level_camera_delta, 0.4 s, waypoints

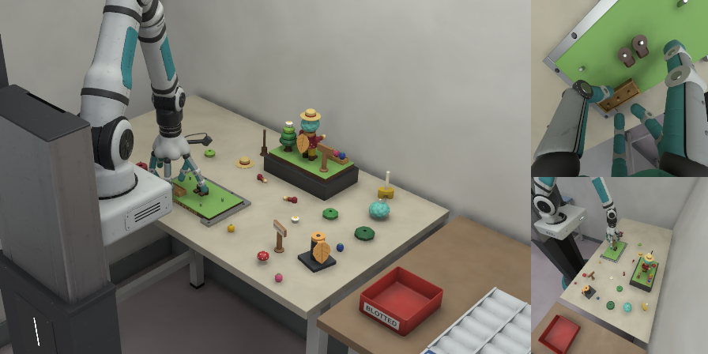R -239 1125 1859, 0 100 0, -69 0 -72, 38, tips 0 -28 147, 94 -30 143, 16 21 147, -16 21 147, -94 -30 143. Base. Camera 1176, 1 51 86, 100 -2 0

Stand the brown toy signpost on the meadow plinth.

R500497499500500500501t500500500i517494488m500501500r500500500l482494487 B500500500
